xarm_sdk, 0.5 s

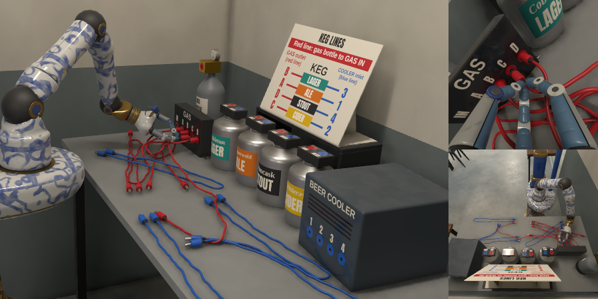R 603 190 824, 84 -32 -45, -52 -19 -83, 1, tips 0 -5 147, 13 7 148, -4 5 146. Base. Camera -203 -1610 1478, 46 82 -33, 88 -47 6
arm.set_servo_cartesian([602.5, 190.4, 823.8, -118.1, -18.9, -101.2])
arm.set_gripper_position(7)
arm.move_thumb(0.0, -4.7, 146.6)
arm.move_index(12.6, 6.8, 147.9)
arm.move_middle(-4.4, 5.0, 145.9)
base.move(0.0, 0.0, 0.0)

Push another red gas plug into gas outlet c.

arm.set_servo_cartesian([597.4, 190.2, 822.8, -117.1, -19.0, -101.6])
arm.set_gripper_position(0)
arm.move_thumb(0.0, 4.7, 141.3)
arm.move_index(-1.9, -1.3, 140.2)
arm.move_middle(5.1, -2.4, 139.9)
base.move(0.1, 0.0, 0.0)
